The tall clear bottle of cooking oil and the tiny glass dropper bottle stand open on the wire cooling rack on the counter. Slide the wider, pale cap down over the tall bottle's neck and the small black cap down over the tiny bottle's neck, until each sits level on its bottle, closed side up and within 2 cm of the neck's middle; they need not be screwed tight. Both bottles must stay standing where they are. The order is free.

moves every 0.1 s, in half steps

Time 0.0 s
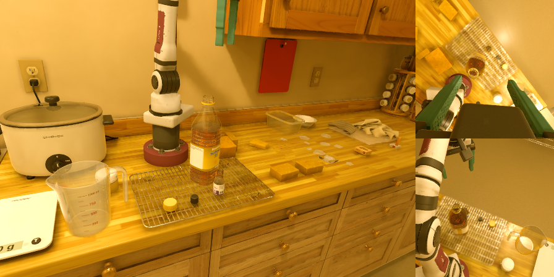C524 R516510411500600500465500406080

R500500500500500500464
R498520492500504502500
R493552481501510506500
R490580474504518509500
R487592470505522511500
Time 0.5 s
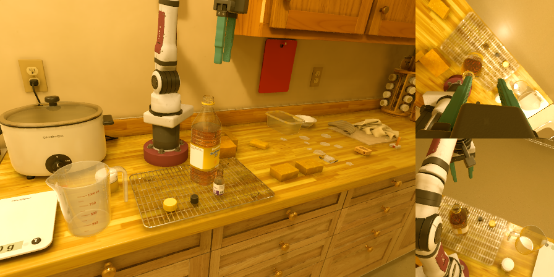C524 R515522407495600503456500410044

R487598470505526513500
R485600471507526513500
R485600473507526511500
R484600475507526511500
R482602477507526513500
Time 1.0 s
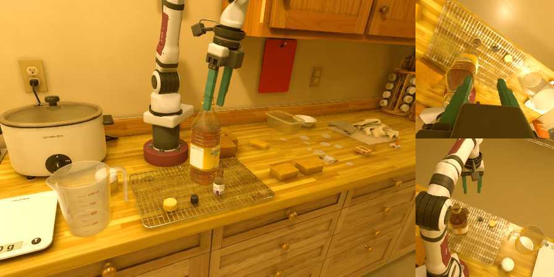C524 R511549400486598512437501423044

R482604477509526512500
R483604481509526510500
R482604484508528508500
R481602488508526508500
R480602492508526508500
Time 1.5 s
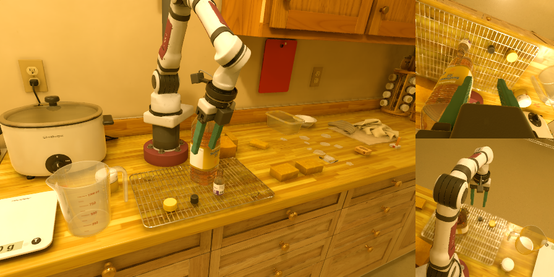C524 R506576396481595526420500440044

R481604496510526508500
R484604500510526508500
R488596501510524506500
R492580502507520504500
R496552501505512503500
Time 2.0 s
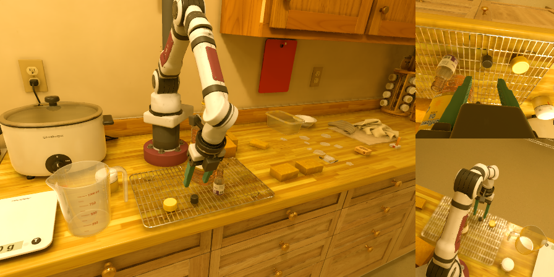C524 R502600396482590539409500458044

R498522500
hold
R500500500
hold
R500510498
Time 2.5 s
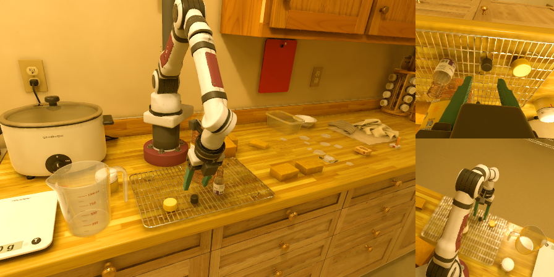C524 R502602396482590539409500459044

R499522494
R498532492
R501536494
R500534498
R500528500
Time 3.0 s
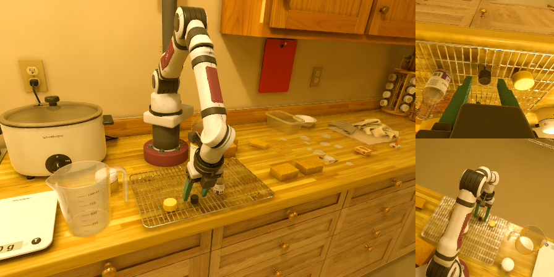C524 R502610395482590539409500459044

R500516500
R500506500
R500502500
R500500500500500500475
R500500500
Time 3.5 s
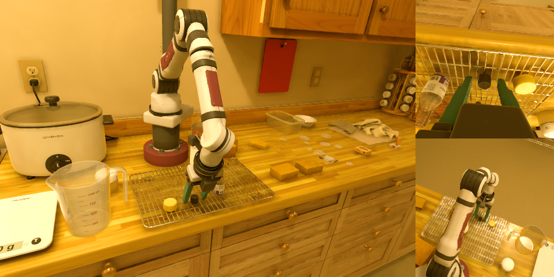C524 R502612395482590539409500459039

hold
hold
hold
hold
R508472498500500500496
R518444498
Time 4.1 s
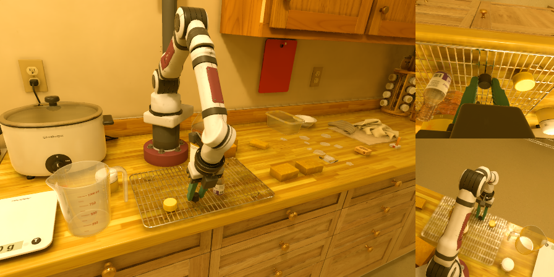C524 R503608395482591539409500459023

R531428499
R541424501
R553426506
R559436513
R558456521
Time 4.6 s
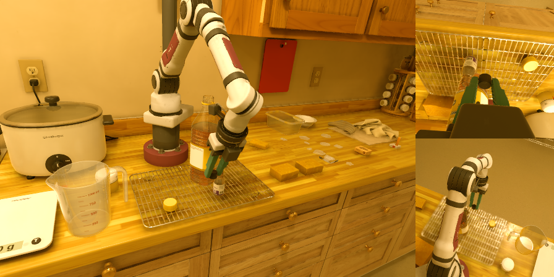C524 R515590396482591538409499458023

R553474526
R536490520
R517496510
R505500503
hold
hold
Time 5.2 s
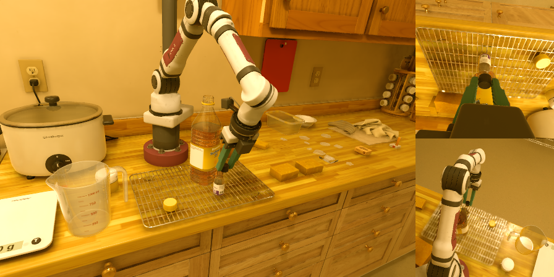C524 R521588400482590539409500459023

R500500500
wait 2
R496502509
R492504520
R491506525
R491508525
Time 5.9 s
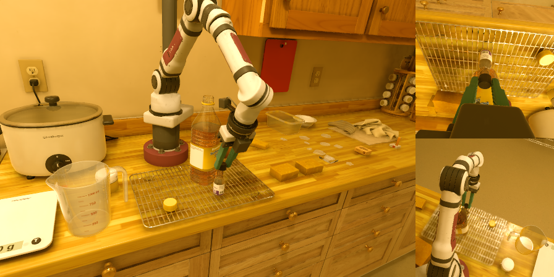C524 R520589404482591539409500459023

R494510518
R496510509
R499514504
R500516502
R500510500
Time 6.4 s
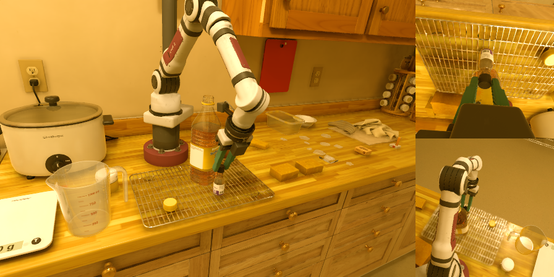C524 R519593406482590539409500459023

hold
hold
hold
R500508500
R500516500
R500514500
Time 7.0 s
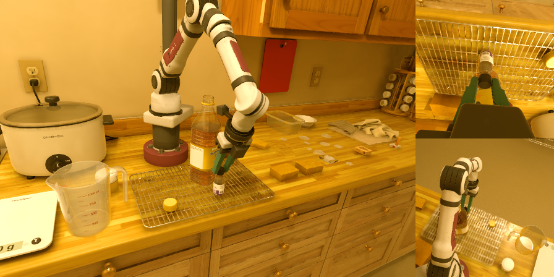C524 R519595406482590539409500459023

R500506500498500499511
hold
R500502500
hold
R500494498500500500522
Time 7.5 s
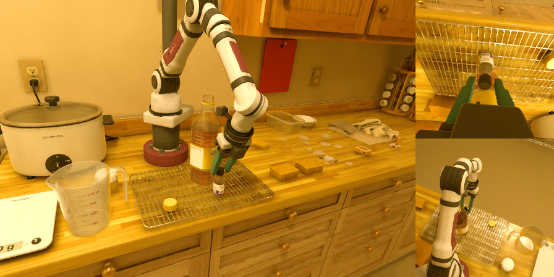C524 R519595406483591538409500459041

R491472490
R477450479
R449460467
R426486456
R413510453
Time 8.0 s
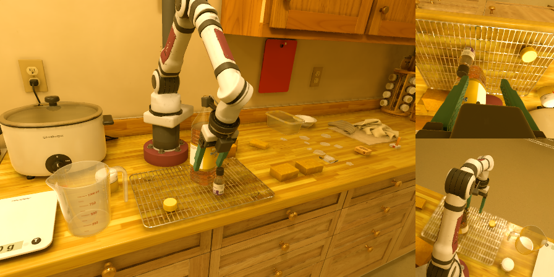C524 R507588398484591538409501459056

R409526454500500502500
R410540458
R418548464
R436552472
R457550481
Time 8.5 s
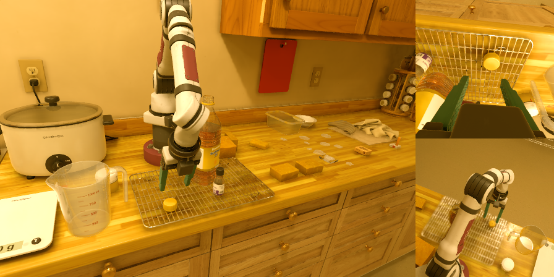C524 R488599389483590539409501459056

R477532491
hold
hold
hold
R500516498
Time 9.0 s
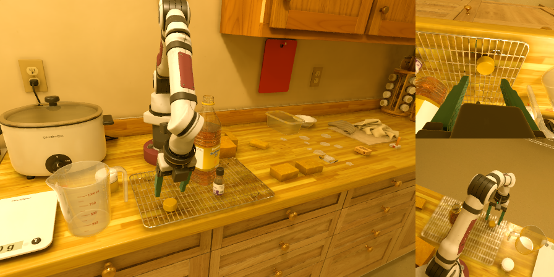C524 R486602388483591538409500459056

R500530498
R500536498
R500536500
R500532500
R500524500
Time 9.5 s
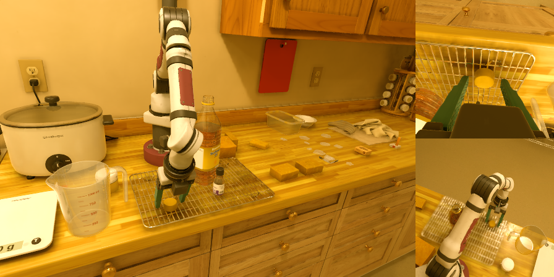C524 R486611388483591539409500459056

R500512500
R500504500
hold
R500500500500500500476
hold
hold
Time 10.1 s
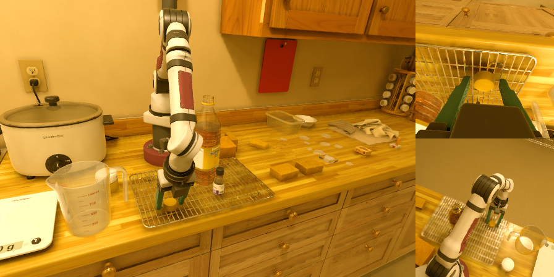C524 R486612388483591539409500459043

hold
hold
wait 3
R507468503
R514434509
R524412515
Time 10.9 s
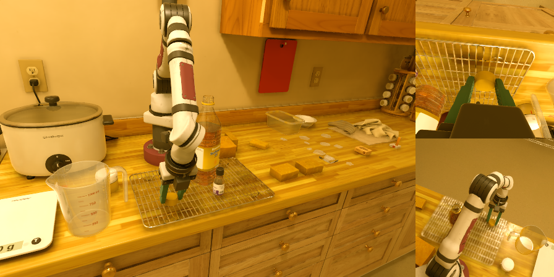C524 R487605389483591538409500459036

R529406518
R534404521
R535402525
R537404526
R537406528
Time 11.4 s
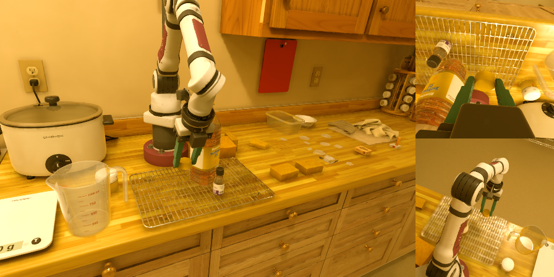C524 R496580394483591537409499459036

R536408531
R536408533
R537408534
R538408538
R537412545
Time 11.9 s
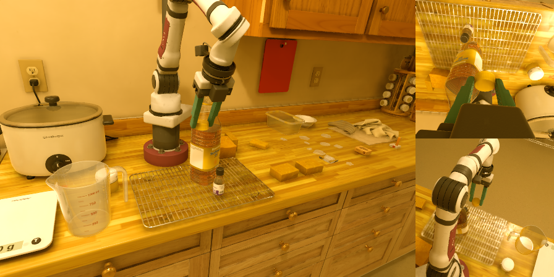C524 R505556403483591537409499459036

R536416549
R529430553
R522446550
R513468536
R506486517
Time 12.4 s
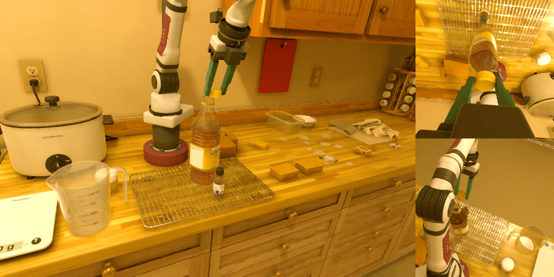C524 R512540414483591538409500459036

hold
hold
hold
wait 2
R496500509
R491500521
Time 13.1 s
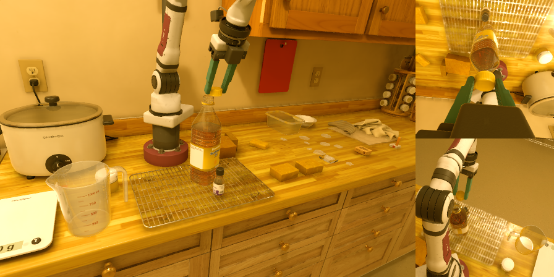C524 R512540416483591539409500459036

R487502530
R485504534
R487506532
R489506525
R493510516
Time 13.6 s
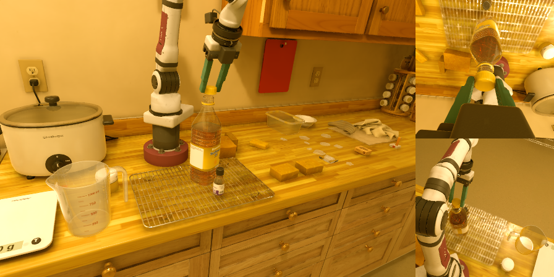C524 R509541423483591538409500459036

R496514511
R499516504
R498514500
R500510500
hold
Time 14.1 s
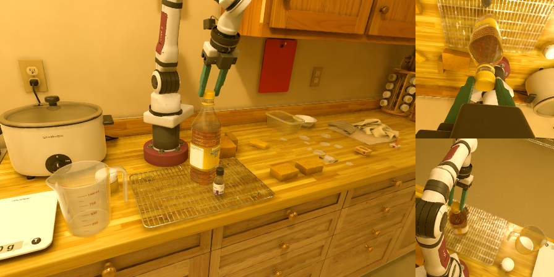C524 R508545425483591539409500459036

hold
hold
R500508500
R500516500
hold
R500504500500500500511
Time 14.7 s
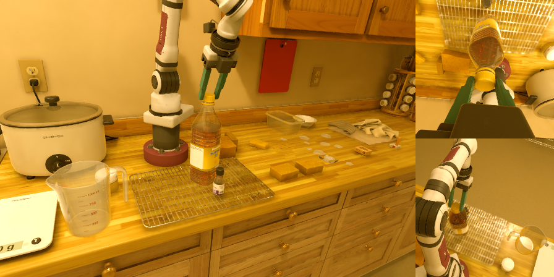C524 R508546425483591539409500459036

hold
hold
hold
R501496498500500500513
R504476491
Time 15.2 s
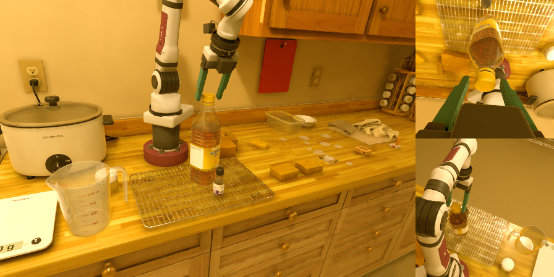C524 R508547425483590539409500459060

R508454480
R515440466
R519436459
R519444459
R516458463
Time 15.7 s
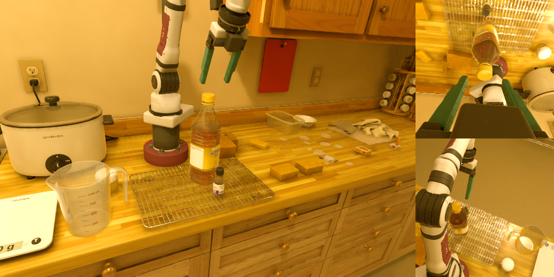C524 R512532416483591539409500459060

R511476477
R504492491
hold
hold
hold
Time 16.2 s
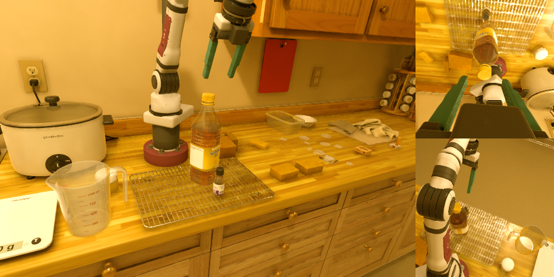C524 R513529413483590539409500459060

hold
hold
hold
hold
hold
